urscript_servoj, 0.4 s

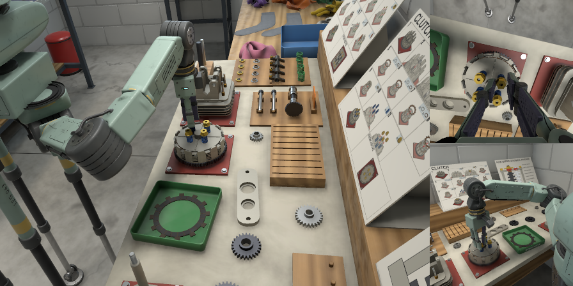R joints 45 106 -66 120 -64 101 -112, 576 121 117, 0 0 -100, -22 98 0, 23. Torso joints 594. Base. Camera 832 -716 691, -18 77 -61, 98 16 -9
servoj([0.7876, 1.8507, -1.1549, 2.0953, -1.1118, 1.7699, -1.9498])
rq_move(205)
set_torso([0.594])
set_base([0.000, 0.000, 0.0000])

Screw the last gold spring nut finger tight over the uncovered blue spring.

servoj([0.7936, 1.8652, -1.1617, 2.0953, -1.1038, 1.7567, -2.3702])
rq_move(254)
set_base([0.000, 0.000, 0.0001])
